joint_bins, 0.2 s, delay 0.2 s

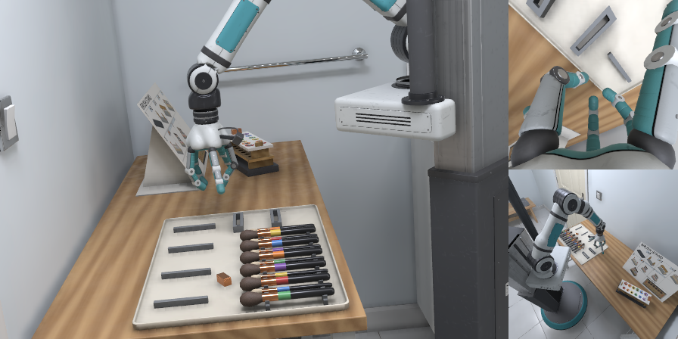R joints -52 37 105 0 37 12, 386 423 104, 2 2 -100, 75 66 2, 34, tips 0 -25 146, 113 -37 129, 14 20 147, -14 20 146, -110 -36 132. Torso joints 722. Base. Camera -885 1477 571, 70 -66 -26, -70 -71 -10

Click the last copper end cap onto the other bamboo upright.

107 135 117 126 132 129 54 128 128 128 128 128 128 128 128 128 128 128 128 128 128 128 128 128 128 128
